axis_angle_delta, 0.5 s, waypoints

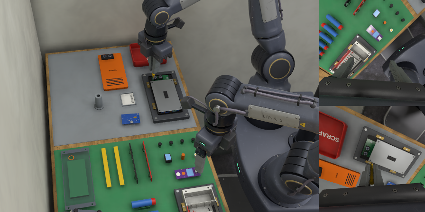R 436 -206 96, 0 0 -100, -60 80 0, 7. L 310 180 156, 0 0 -100, -68 -73 0, 88. Base. Camera 512 827 1069, -7 -67 -74, -100 5 4

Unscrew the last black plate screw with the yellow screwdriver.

right position: 0.3 -0.5 -1.0; rotation: 0.01 0.05 1.00 2.0; gripper: 0.4
left position: 0.0 0.0 0.0
